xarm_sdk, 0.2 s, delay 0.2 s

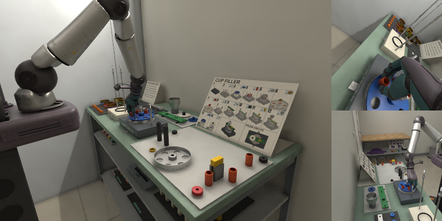R 479 118 93, 2 -1 -100, 22 98 -1, 18, tips 16 27 125, 24 60 126, 6 60 126, -10 43 56, -22 42 51. Base. Camera -37 -737 382, 64 71 -28, 73 -68 -5
arm.set_servo_cartesian([478.8, 118.5, 93.3, -179.7, 1.3, 167.4])
arm.set_gripper_position(161)
arm.move_thumb(15.5, 26.8, 124.7)
arm.move_index(24.3, 60.4, 125.7)
arm.move_middle(6.3, 59.7, 125.9)
arm.move_ring(-10.4, 43.0, 55.7)
arm.move_little(-22.0, 41.8, 51.0)
base.move(0.0, 0.0, 0.0)

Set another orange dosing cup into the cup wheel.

arm.set_servo_cartesian([480.4, 102.5, 155.9, -179.7, 1.2, 164.6])
arm.set_gripper_position(418)
arm.move_thumb(15.5, 15.7, 124.7)
arm.move_index(23.8, 77.1, 125.6)
arm.move_middle(6.6, 77.6, 125.8)
arm.move_ring(-9.9, 40.9, 59.9)
arm.move_little(-22.0, 41.2, 54.6)
